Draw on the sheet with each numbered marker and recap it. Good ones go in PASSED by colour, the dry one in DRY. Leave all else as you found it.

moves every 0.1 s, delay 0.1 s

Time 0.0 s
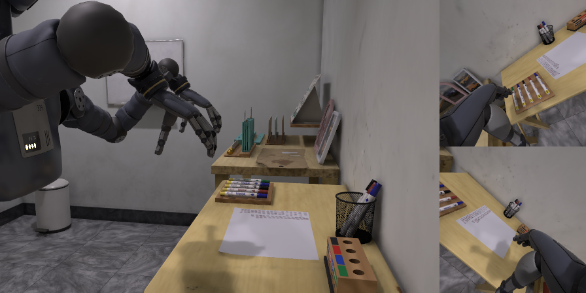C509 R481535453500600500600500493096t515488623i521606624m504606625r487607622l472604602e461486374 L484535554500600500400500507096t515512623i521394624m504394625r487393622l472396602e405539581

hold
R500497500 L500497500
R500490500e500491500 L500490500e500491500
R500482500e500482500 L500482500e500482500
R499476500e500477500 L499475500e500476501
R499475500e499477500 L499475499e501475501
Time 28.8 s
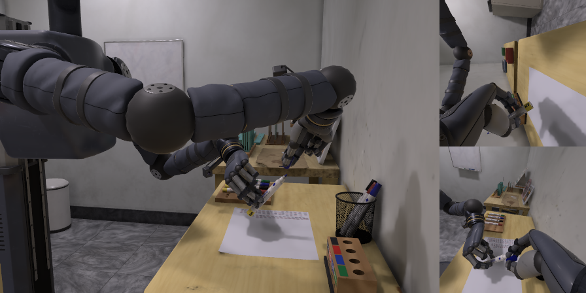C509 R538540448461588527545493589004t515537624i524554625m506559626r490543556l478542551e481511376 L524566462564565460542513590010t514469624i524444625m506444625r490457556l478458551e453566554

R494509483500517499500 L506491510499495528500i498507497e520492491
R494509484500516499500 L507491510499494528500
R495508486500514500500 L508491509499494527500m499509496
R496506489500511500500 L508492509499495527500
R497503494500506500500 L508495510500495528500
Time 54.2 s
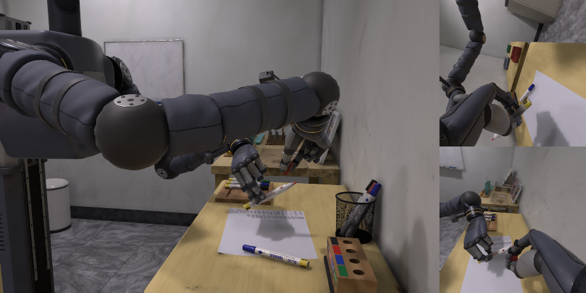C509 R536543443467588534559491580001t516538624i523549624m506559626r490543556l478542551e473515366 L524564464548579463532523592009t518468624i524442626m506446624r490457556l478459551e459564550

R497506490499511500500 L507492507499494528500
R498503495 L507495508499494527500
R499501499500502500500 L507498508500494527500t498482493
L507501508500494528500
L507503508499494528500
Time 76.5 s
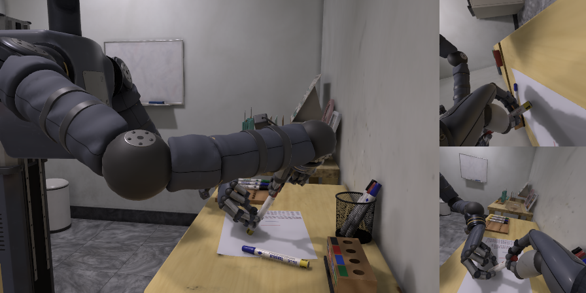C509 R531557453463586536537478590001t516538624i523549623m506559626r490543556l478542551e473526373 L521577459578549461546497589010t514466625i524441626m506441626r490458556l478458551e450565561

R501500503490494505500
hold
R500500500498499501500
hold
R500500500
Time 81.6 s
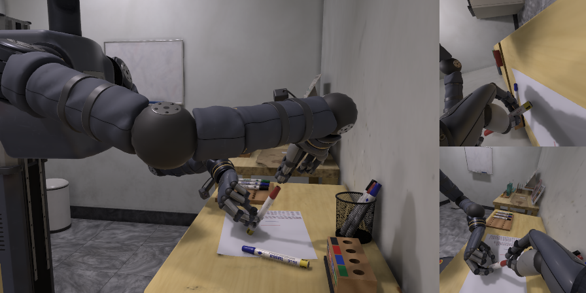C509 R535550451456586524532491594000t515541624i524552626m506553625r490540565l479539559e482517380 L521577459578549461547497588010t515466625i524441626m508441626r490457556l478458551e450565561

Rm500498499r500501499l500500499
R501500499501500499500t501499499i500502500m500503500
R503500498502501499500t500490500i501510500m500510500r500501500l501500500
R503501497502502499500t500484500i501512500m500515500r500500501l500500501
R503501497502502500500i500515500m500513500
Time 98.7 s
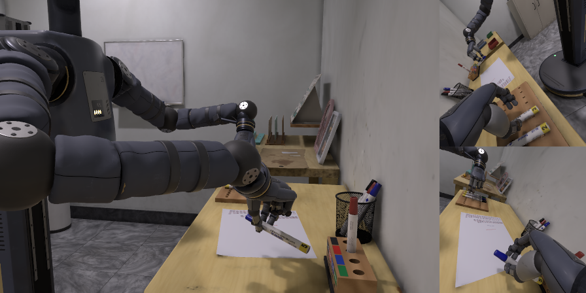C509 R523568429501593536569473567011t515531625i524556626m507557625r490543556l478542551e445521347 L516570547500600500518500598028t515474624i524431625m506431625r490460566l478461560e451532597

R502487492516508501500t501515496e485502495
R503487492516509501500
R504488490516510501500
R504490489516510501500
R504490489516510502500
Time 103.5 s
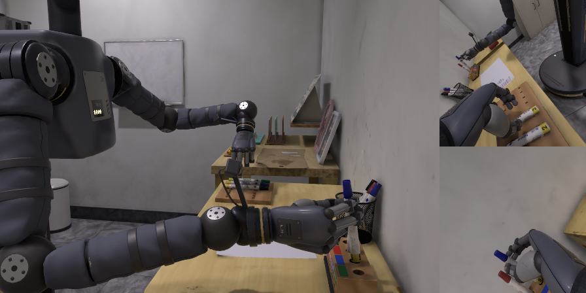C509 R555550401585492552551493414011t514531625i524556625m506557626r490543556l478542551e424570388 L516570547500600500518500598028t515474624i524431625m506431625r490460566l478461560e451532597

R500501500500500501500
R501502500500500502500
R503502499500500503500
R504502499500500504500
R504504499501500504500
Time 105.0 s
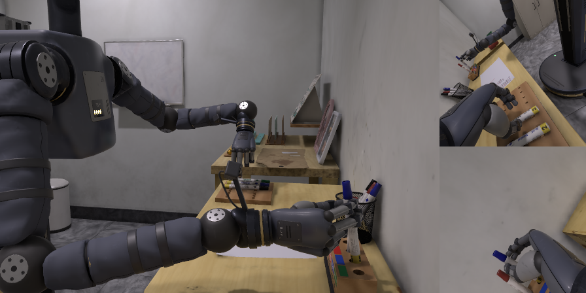C509 R554551401585492552551492415011t515530625i524556625m507557626r490543556l478542551e424571390 L516570547500600500518500598028t515474624i524431625m506431625r490460566l478461560e451532597

Rt498514496i499496499
hold
R501501499500500502500
R503501499501500503500
R504501499501500504500
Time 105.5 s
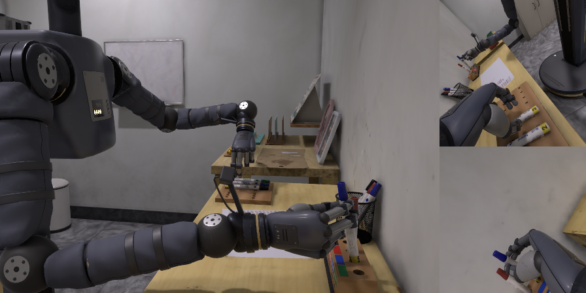C509 R553552401585491552551492415011t515530625i524556625m507557626r490543556l478542551e422572392 L516570547500600500518500598028t515474624i524431625m506431625r490460566l478461560e451532597

R505502499501500505500
R505501499500500505500
R503501500500500503500
hold
hold
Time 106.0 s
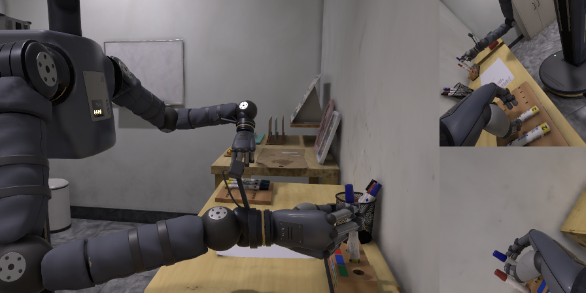C509 R556552401585496552552496414011t515530625i524556625m507557626r490543556l478542551e425568383 L516570547500600500518500598028t515474624i524431625m506431625r490460566l478461560e451532597

hold
R501502498501500501500 L500503500
R503504497502500503500 L500508500
R504506498502500504500 L500513499
R503507499501500504500 L500516499501500500500
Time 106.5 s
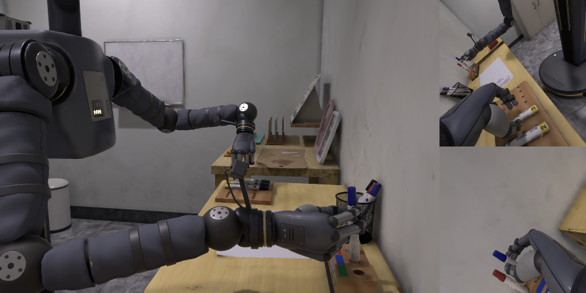C509 R556553400586497552552499414011t514530625i524556625m507557626r490543556l478542551e426567382 L516572547500600500518500598028t515474624i524431625m506431625r490460566l478461560e451532597

R503508500501500503500 L499516500
R502508500501500502500 L499514501
R502508500500500502500 L500512500
R501508500 L500510500t500496500i500504500m500504500
R501507499 L500507500t500495500i500505500m500505500
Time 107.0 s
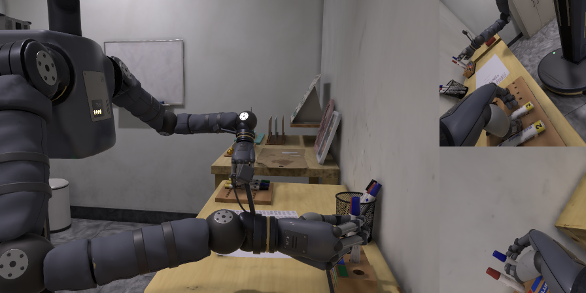C509 R558558400586501552552503414011t514530625i524556625m507557626r490543556l478542551e427566380 L516580547500600501518499598028t515474624i524432625m506432625r490460566l478461560e450535596

R500506500t500511498i500497499m499493497 L500505500t500495500i500505500m500505500
R500503500t500504499i500499499m500498499 Lt500496500i500505500m500505500
R500502500t500499500i500501500m500501500 Lt500496500i500505500m500505500
Rt500498499i500502500m500502500 Lt500495500i500505500m500505500
Rt500497500i500503500m500503500 Lt499500500i500506500m500501500
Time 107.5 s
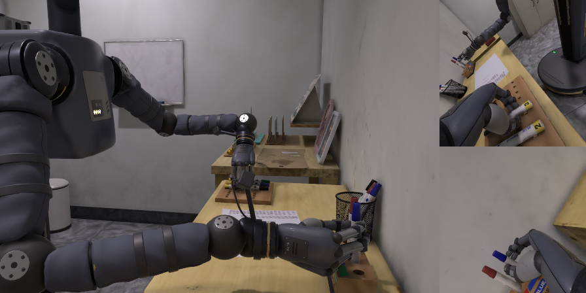C509 R558560400586501552552503414014t514529625i524557625m507558626r490543556l478542551e427567382 L516581547500600501518499598014t515468625i524439626m506439626r490460566l478461560e450535595

Rt500496500i500505500m500504500 Li500506500m500499500
Rt500495500i500510500m500510500r500498504l500498504 Lt500494498i499503499m500503499l501500499
Rt500498500r500499503l500499503 Lt501487497i499504498m500506498r500500498l501500498
Rm499505500r500498507l501498505 Lt502484495i498506497m500507497r500500497l501500497
Rt501501500l501499503
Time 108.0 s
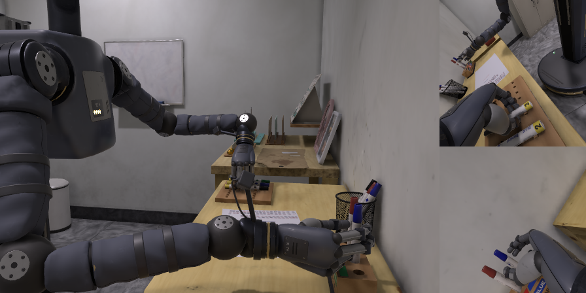C509 R558560400586501552552503414028t514524625i524567625m507568626r490541559l478540554e427567382 L516581547500600500518499598012t515467625i524440626m507441625r490460565l479461558e450535595

R500500500r500500504 Lr500500497l500500497
Rr500500502l500500502 Lr500500497
Rr500500502 Ll500500498
R500500500l500500502 L500501501t502484495i499508497m499508497r500500497l501499498
R497499498r500500501 L500497501t502480493i498510496m499510496l501499498
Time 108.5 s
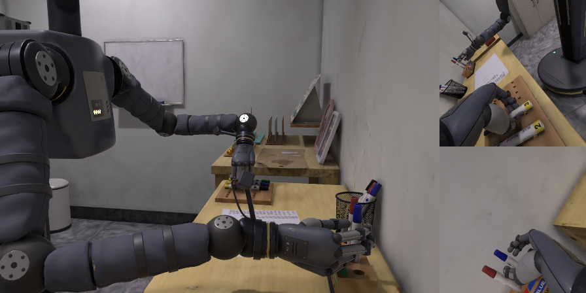C509 R558560400586501552552503414028t515525625i524568625m506568626r490540565l478539558e427567382 L516581547500600501518499598011t515467624i524440626m507441625r491460560l479461555e450535595

R492497495l501500502 L500491500t503479492i498511496m499510495r499499497l500499498
R485494491 L500483495500500498500m499510495l500500498
R480491489500499500500 L500478488499501496500l500499498
R478488491498495498500 L500480475497501492500r500499499l500499499
R480487496496491495500 L500485464496502488500
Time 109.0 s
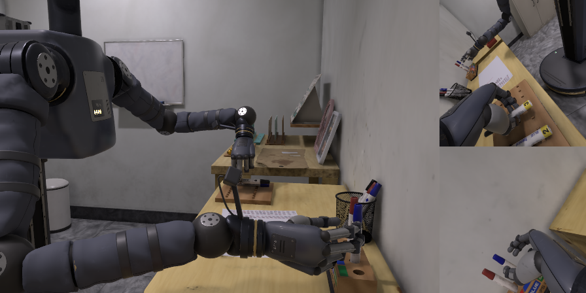C509 R551557396585501553553502415028t515525625i524568625m506568626r490540566l479539560e422565376 L516574544504600500519499598010t515466624i524441625m506441625r490459557l479459551e450534596

R483486503494486493500 L499490455495503485500
R485484509493482492500 L500492450494504483500r500498499
R486483511491479491500 L500493447494504482500
R488484511491479490500 L500493447494503482500
R490485512490479490500e505497496 L499495448494503482500
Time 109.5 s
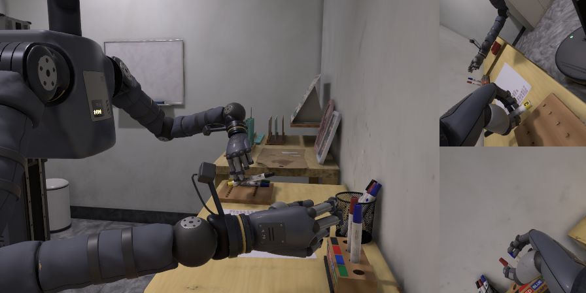C509 R542549400566499575574484435028t515525625i524568625m506568626r490540566l479539560e414561369 L517569518533594490525502597010t515466624i524441625m506441625r490457556l478458551e450539593

R492486514489480491500 L499498448494504482500
R495487515489480491500 L499501447494504482500
R496489515489480491500 L499503447494504481500
R497489516488480491500 L499504448494504481500
R497489517487480492500 L499505448494504482500
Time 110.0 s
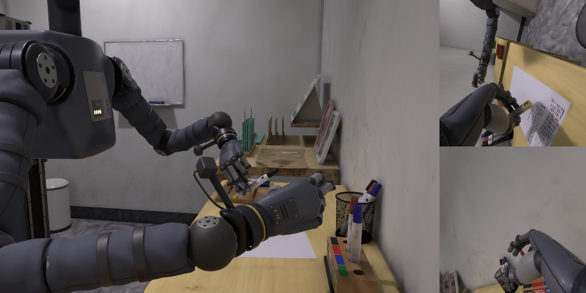C509 R537543409534508594587460471028t515525625i524568625m506568626r490540566l479539560e420558366 L518568490561576478532502595010t515466624i524441625m506441625r490457556l478458551e451551582

R498491518487480493500 L499505447494503482500
R499492519487480493500e531484492 L500505448494503482500e493526464
R500493520486481493500e533483494 L501502455495503484500e495521467
R501493521486481493500e534483498 L502499464496503487500e498514473
R501494522485481493500e535483501 L502497477498502492500
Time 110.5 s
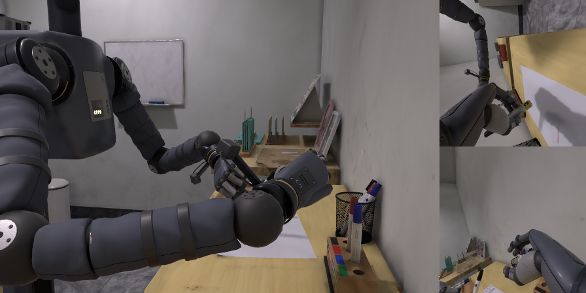C509 R535539419502529596583447514028t515525625i524568625m506568626r490540566l479539560e436551363 L519568463579552468538501593010t515466624i524441625m506441625r490457556l478458551e449564564

R502494523485482493500e535482503 L502497489499501496500
R502494524484482494500 L502497497
R503495525483482495500
R504495525483483495500 L500500500
R504496526483484495500 Lt501479492
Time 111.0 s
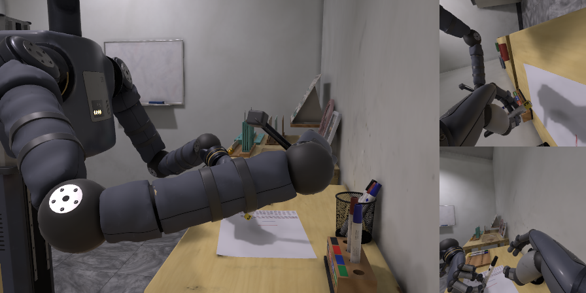C509 R535538431476556580565449556028t515525625i524568625m506568626r490540566l479539560e455541365 L520567458581547466539500592010t515466624i524441625m506441625r490457556l478458551e450566559

R503496526482484496500
R503497526481484497500
R502498526481485497500
R501500526481485498500
R501500525481486498500
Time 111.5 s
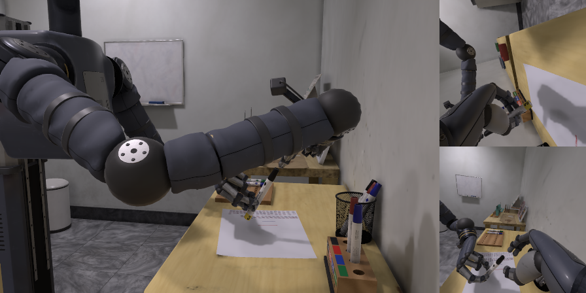C509 R536537442462577551544466583028t515525625i524568625m506568626r490540566l479539560e473529375 L520567458581547466539500592010t515466624i524441625m506441625r490457556l478458551e450566559

R501500523482488498500
R500500517486491499500
R500501511491494499500
R500500505496497499500
R500500502
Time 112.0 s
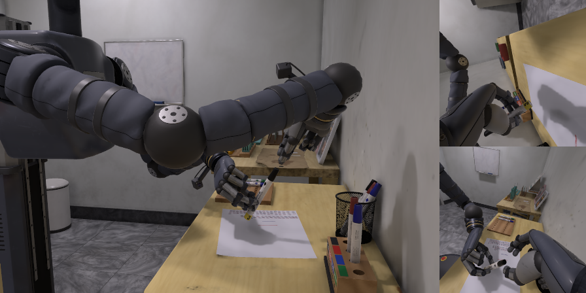C509 R536538452457588519525492597028t515525625i524568625m506568626r490540566l479539560e484519387 L520567458581547466539500592010t515466624i524441625m506441625r490457556l478458551e450566559

R500500500500500500500
hold
R499500500 Lt503476491i498512495m499512494
R498504500 Lt503473489i498514495m499514494
R496509500 Lt503472488i497514494m499514493
R493515501501500501500
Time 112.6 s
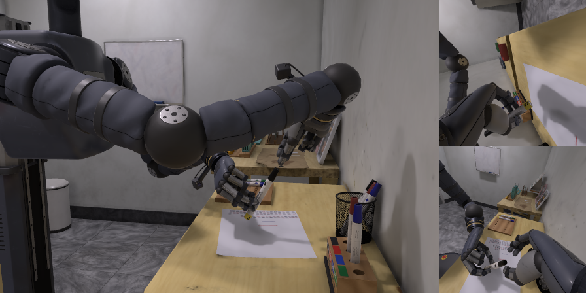C509 R536539452457588518524492597028t515525625i524568625m506568626r490540566l479539560e485519387 L520567458581547466539500592010t515466624i524441625m506441625r490457556l478458551e450566559

R491518502t500502500m500499500e492511493
R491518503t500508498i499497499m500496498l500500499e492510493
R492516503t500502500i500498500m500498500
R494513502t500507499i500497500m500496499r500500499
R496508502t501513497i499494499m500494498r500500497l500500497
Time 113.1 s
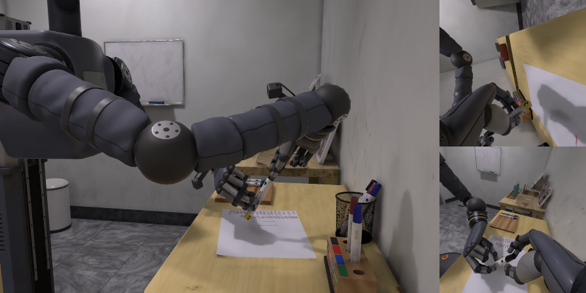C509 R531548453456588519524491597021t515529624i524566625m506566625r490540566l479539559e481524385 L520567458581547466539500592010t515466624i523441625m505441625r490457556l478458551e450566559

Rt500498500i500500501m500501500r500500501l500500501
Ri500502500
Rt499491502m500504502r500500502l500500502
Rm500501501
Rt500503500i500497500m500496500
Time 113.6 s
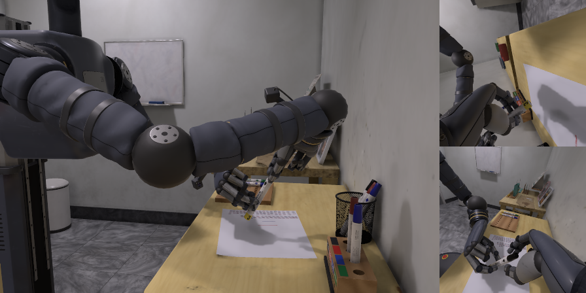C509 R531549453456588519524491597022t515528624i523565625m506566625r490540566l478539560e481525384 L520567458581547466539500592010t514466624i523441625m505441625r490457556l478458551e450566559

Rt500506500m500494500
Ri500497501m500494500
Rt500504500i500496500m500494500
Rt500504500i500495500m500500499
Rt500504500i500494500
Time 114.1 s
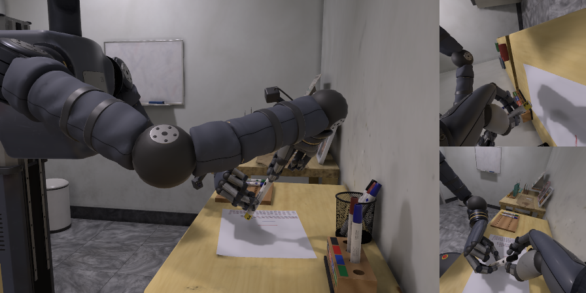C509 R531549453456588519524491597011t515534624i523561625m506559626r490540566l478539560e481525384 L520567458581547466539500592010t514466624i523441625m505441625r490457556l478458551e450566559

Rt500499500i500495500
Rt501507497i499497498m500494498r500500499l501500499
Rt502515494i499494497m500490497r500500497l501500497
Rt502518494i499494497
Rt502516495r500500497l501500497
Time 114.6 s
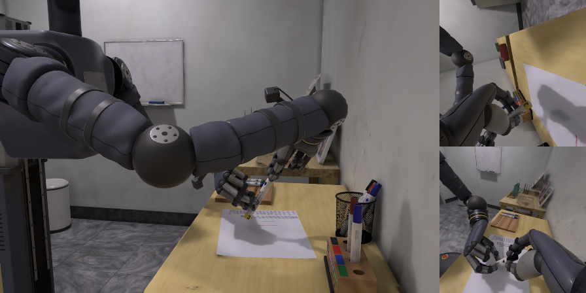C509 R531549453456588519524491597006t515537623i524557625m507559625r490540564l479539558e481525384 L520567458581547466539500592010t514466624i523441625m505441625r490457556l478458551e450566559

Rt502515495m499491497r500500497l501500497
Rm499490496r500500497
Rr500500497l500500498
hold
Rr500501497l500500498
hold
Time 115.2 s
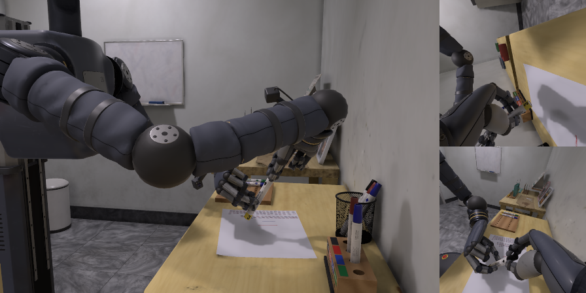C509 R531549453456588519524491597005t515538624i524557625m506559625r490540559l479539553e481525384 L520567458581547466539500592010t514466624i523441625m505441625r490457556l478458551e450566559

hold
R500499499r499501499l500501499
R501497499
R502496499
R502495500t502515494i498493497m499490495r500501499l500501499
R502495499t502518493i498492497m499488495
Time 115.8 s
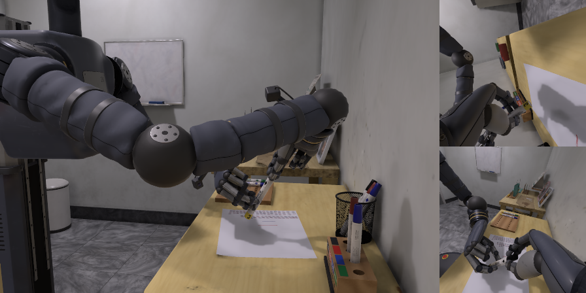C509 R531549453456588519524491597005t515538624i524557625m506559625r490541557l479540552e481525384 L520567458581547466539500592010t514466624i522441625m505441625r490457556l478458551e450566559

R502495499t502520492i498491497m499487494r500501499l500501499
R502495499t502521491r500501499
R502494499t502522490i498490496m500486493
R503494499
hold
